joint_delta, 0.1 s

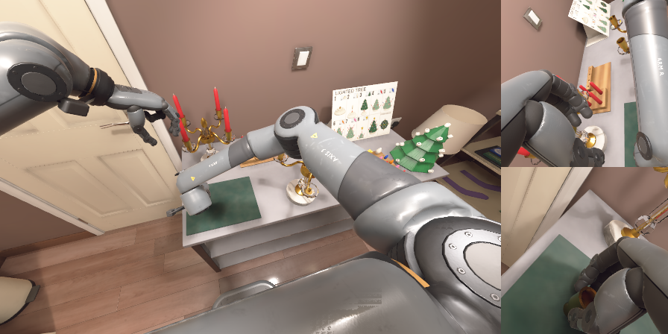R joints 84 18 -103 82 -136 62 -75, 510 84 47, 2 0 -100, 100 0 2, 21, tips 17 28 123, 25 64 124, 6 66 125, -13 40 63. L joints 64 75 -40 125 100 -67 4, 509 102 410, 2 -1 -100, -48 88 -1, 39, tips 17 -19 124, 26 -75 125, 6 -75 125, -13 -40 67. Torso joints 714. Base. Head -16 50. Camera 124 -21 684, 62 -18 -77, -27 -96 0

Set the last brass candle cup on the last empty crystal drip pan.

R500500500500500500500485t501512497i500496499m500493497r500500497 L500500500500500500500501t500500500i500500500m500500500r500500500 B500500500 E500500
